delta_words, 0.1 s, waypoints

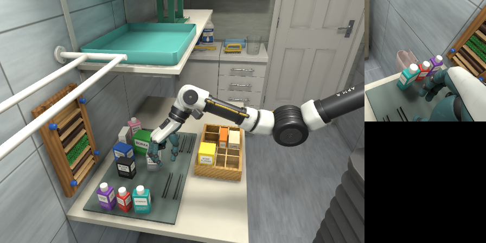R -66 541 619, 6 98 -19, -92 -2 -38, 32, tips 15 24 124, 23 70 126, 6 70 125, -10 40 66, -21 40 60. Base. Camera 696, -1 54 84, 100 2 0

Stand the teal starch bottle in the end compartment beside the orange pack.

R left 61 up 3 near 62 tipnear 1 cw 19 tipright 1 open 1t500500500i500499500m500499500r500500500l500499500 B500500500
